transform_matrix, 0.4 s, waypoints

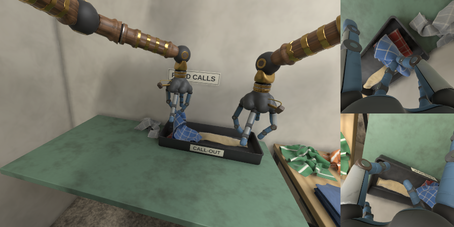R 671 -376 169, 0 0 -100, 34 94 0, 58, tips 0 -39 179, 146 0 158, 0 39 179, -146 0 158. L 779 -31 174, 0 0 -100, -1 100 0, 0, tips 0 10 179, 126 0 173, 0 -9 179, -115 0 177. Base. Camera -42 -196 485, 90 22 -36, 26 -96 6
right matrix: -0.941 0.337 0.004 0.671 0.337 0.941 -0.002 -0.376 -0.004 -0.001 -1.000 0.169; gripper: 0.058; thumb: 0.000 -0.039 0.179; index: 0.146 0.000 0.158; middle: 0.000 0.039 0.179; ring: -0.146 0.000 0.158
left matrix: -1.000 -0.008 0.003 0.779 -0.008 1.000 0.004 -0.031 -0.003 0.004 -1.000 0.174; gripper: 0.000; thumb: 0.000 0.010 0.179; index: 0.126 0.000 0.173; middle: 0.000 -0.009 0.179; ring: -0.115 0.000 0.177
base: 0.000 0.000 0.000

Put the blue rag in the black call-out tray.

right matrix: -0.942 0.337 0.004 0.671 0.337 0.942 -0.002 -0.376 -0.004 -0.001 -1.000 0.169; gripper: 0.057; thumb: 0.000 -0.038 0.179; middle: 0.000 0.038 0.179; ring: -0.146 0.000 0.157
left matrix: -1.000 -0.009 0.003 0.778 -0.009 1.000 0.004 0.024 -0.003 0.004 -1.000 0.142; thumb: 0.000 -0.001 0.173; index: 0.129 0.000 0.170; middle: 0.000 0.007 0.170; ring: -0.116 0.000 0.177
